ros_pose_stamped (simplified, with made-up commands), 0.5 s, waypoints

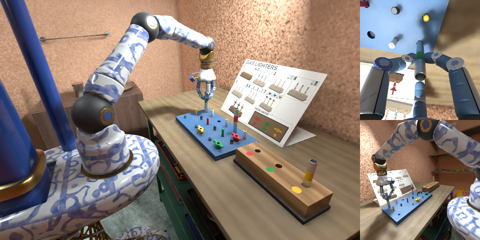R 574 258 108, 0 1 -100, 33 94 0, 12, tips 0 -14 146, 13 7 146, -12 7 146. Base. Camera 102 -544 456, 33 83 -45, 92 -40 -6
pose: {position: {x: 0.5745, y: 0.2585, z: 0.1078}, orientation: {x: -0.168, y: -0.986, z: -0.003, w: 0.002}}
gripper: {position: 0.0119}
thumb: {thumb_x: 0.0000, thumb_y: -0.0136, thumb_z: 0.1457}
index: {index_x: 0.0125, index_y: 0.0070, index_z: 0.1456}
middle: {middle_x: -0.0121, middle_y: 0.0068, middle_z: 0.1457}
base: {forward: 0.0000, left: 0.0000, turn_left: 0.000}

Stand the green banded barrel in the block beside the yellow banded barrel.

pose: {position: {x: 0.5737, y: 0.2584, z: 0.1401}, orientation: {x: -0.169, y: -0.986, z: -0.003, w: 0.002}}
gripper: {position: 0.0000}
thumb: {thumb_x: 0.0000, thumb_y: -0.0018, thumb_z: 0.1397}
index: {index_x: -0.0019, index_y: -0.0012, index_z: 0.1366}
middle: {middle_x: 0.0021, middle_y: -0.0014, middle_z: 0.1364}
base: {forward: -0.0002, left: 0.0001, turn_left: 0.000}
